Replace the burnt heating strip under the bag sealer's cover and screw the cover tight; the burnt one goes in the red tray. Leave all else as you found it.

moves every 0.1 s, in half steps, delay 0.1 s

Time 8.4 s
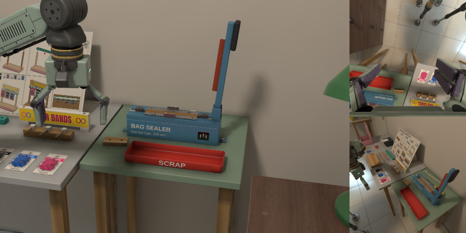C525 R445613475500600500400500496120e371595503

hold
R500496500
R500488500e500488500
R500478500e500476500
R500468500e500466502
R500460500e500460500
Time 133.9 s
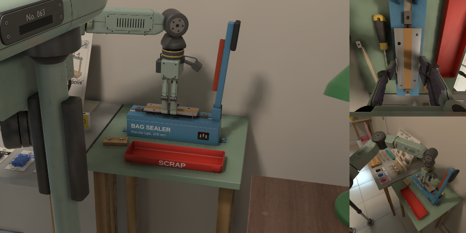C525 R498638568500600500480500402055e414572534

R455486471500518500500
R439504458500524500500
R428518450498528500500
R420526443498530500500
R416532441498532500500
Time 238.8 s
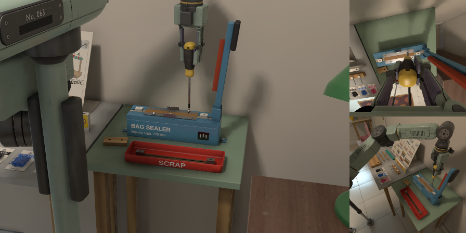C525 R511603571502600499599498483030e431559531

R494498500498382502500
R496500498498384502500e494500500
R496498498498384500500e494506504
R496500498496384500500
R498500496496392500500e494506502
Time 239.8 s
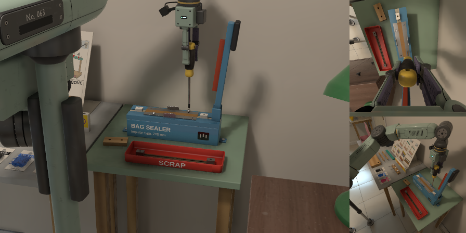C525 R510603571503600499533500594030e429560531

R498518500500508500500
R500514502500548500500
R502504504502592500500
R504506504502612500500
R504506504502618500500
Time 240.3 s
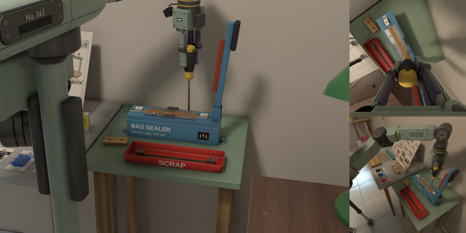C525 R510605571502600499579499562030e430564533

R504504502502616500500
R506504500502618500500
R506506500502618500500
R504506500502616500500e506526508
R504506498502616498500
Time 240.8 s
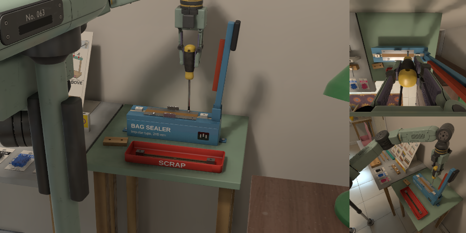C525 R511605571502600500592498460030e432569535

R504506498502618500500
R504506496502616500500
R502504496502616500500
R502504496502616500500e496498500
R500506496500618500500
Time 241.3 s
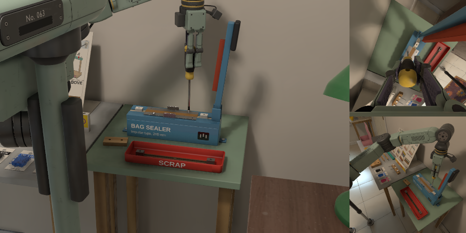C525 R512605570502600500507500400030e432571536

R500506496502616500500
R498506496502618500500
R498506498500616500500e494496498
R496506498502616500500e490488496
R496506498502618500500
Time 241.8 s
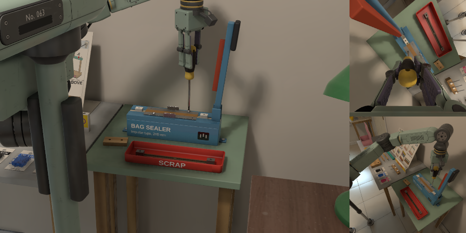C525 R512605569503600500415503447030e430571535

R496506498502616500500
R496506500502616500500e492500500
R496504502502608500500e494490498
R498496502500568500500
R500488500500518500500
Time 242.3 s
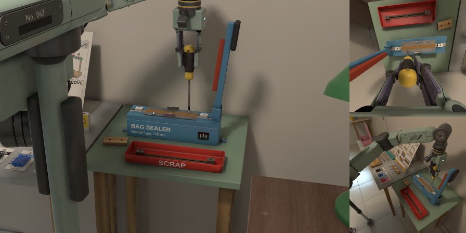C525 R511605569503600500407503537030e429571535

R502486498500456500500
R504492498498408500500
R504498500496388500500
R504500502496386500500
R504498502498386500500
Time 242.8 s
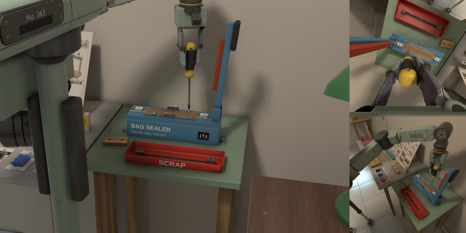C525 R511603569503600500407503463030e430567534

R504500502498384502500e506490496
R502500504498386500500
R502500504498386500500
R500498504498384500500
R500498504498384500500
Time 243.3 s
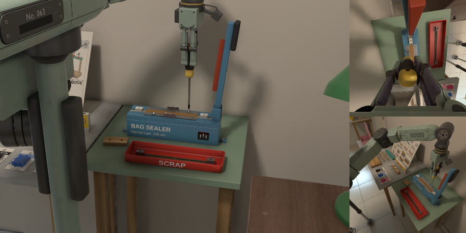C525 R512603570502600500490500401030e431563533

R500500504496386500500
R498500506496384500500
R498498504498384500500e502496498
R496498502498386500500
R496500502498384500500
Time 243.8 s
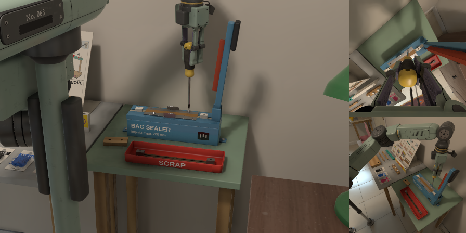C525 R512603571502600500583498444030e431560531

R496500502496386500500e498504502
R494500500496384500500
R494502500496382502500e494500500
R496498498498382502500e496498500
R498498498498386502500e494508502
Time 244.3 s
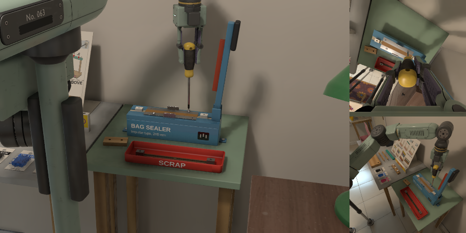C525 R510603571502600499588499547030e430559531

R496500498498384500500
R496500496496390500500e494498498
R498498498498434500500
R500500500500476500500
R500500500500496500500
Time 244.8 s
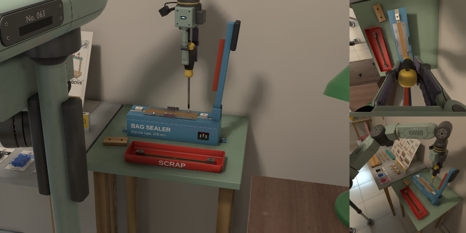C525 R510603571503600499534500594030e429559531

hold
R500500500
R500510500
R502518500500508500500
R502512502502548500500
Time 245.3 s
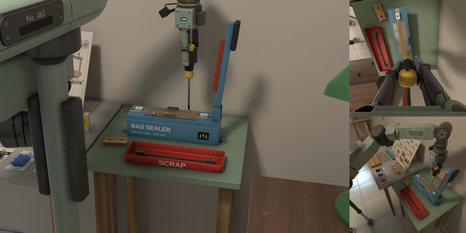C525 R510605570503600499536500593030e429560531

R502506504502592500500
R502506504502612500500
R504506504502614500500
R504506502502618500500
R506506502502616500500
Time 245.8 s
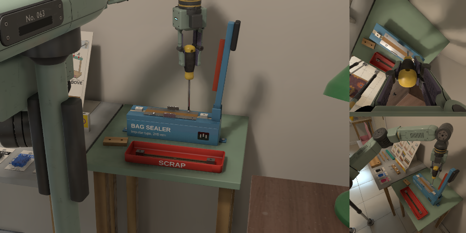C525 R511605571502600499597498524030e431565533

R504506500502618500500
R504506500502618498500
R504506498502618498500
R504506498502618500500
R504504496502614500500
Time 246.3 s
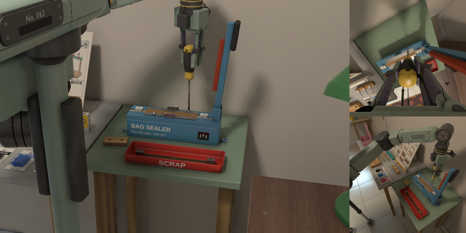C525 R512605571502600500567499425030e432569535

R504504496502618500500
R502506496502616500500
R500506496502616500500e496504502
R498506496502616500500
R498506496502616500500
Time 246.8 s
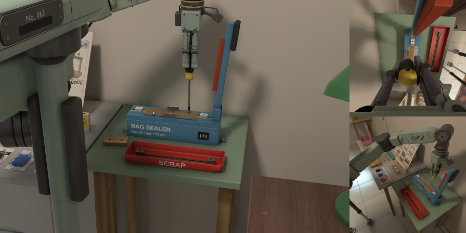C525 R512605570502600501464501407030e431571536

R498506496502616500500
R498506498502618500500e492494498
R496506498502616500500
R496506500502618500500
R496506500502618500500
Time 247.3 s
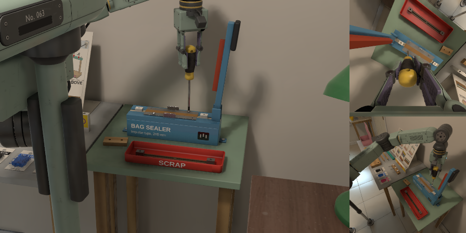C525 R511605569503600501401503488030e430572536

R496504502502608500500e494490498
R498496500500568500500
R500488500500518500500
R502486498500456500500e504480494
R504492498498410500500e502476492
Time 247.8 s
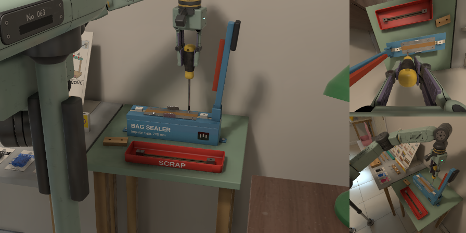C525 R511604569503600500403503524030e430569535

R504498500496390500500e502478492
R504500502496386500500
R504500502498384500500e504490496
R504498502498384500500
R502498504498384500500
